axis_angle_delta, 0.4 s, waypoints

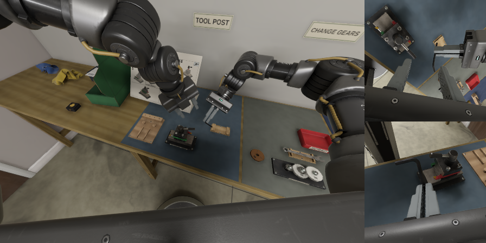R 470 -143 125, -50 59 -64, 57 78 27, 4. L 437 -54 233, 17 -38 -91, 28 -86 41, 50. Base. Head -4 51. Camera 126 -6 559, 62 -5 -78, -8 -100 0

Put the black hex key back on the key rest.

right position: 0.4 -3.2 -2.8; rotation: 0.01 -0.74 0.67 38.8; gripper: 0.0
left position: -0.5 3.7 -1.8; rotation: 0.21 -0.35 -0.91 47.6
base: 0.0 0.0 0.0
